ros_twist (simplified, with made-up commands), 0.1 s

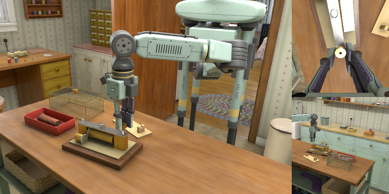R 778 -121 964, 0 0 -100, -98 19 0, 23. Base. Camera 1394 254 1331, -84 -41 -36, -44 90 2

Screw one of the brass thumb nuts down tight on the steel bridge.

twist: {linear: {x: 0.001, y: 0.001, z: -0.021}, angular: {x: 0.00, y: 0.00, z: 0.68}}
gripper: {position: 0.015}
cmd_vel: {linear: {x: 0.000, y: 0.000}, angular: {z: 0.00}}
